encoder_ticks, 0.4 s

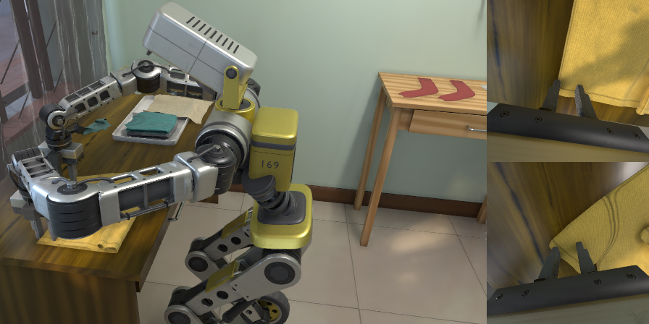R joints 101 -5 -117 52 -63 75 -40, 533 25 769, 0 0 -100, -100 -2 0, 30. L joints 98 52 -105 98 94 -81 -44, 462 257 768, 0 0 -100, -100 -1 0, 28. Torso joints 243. Base. Camera -110 984 1484, 10 -85 -51, -99 -15 5
3194,1995,712,2641,1329,2905,1588,30,3169,2639,853,3166,3115,1126,1549,28,243,0,0,2048

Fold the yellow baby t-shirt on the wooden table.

3188,1994,710,2639,1326,2901,1588,30,3162,2639,852,3165,3111,1132,1549,28,243,0,0,2048
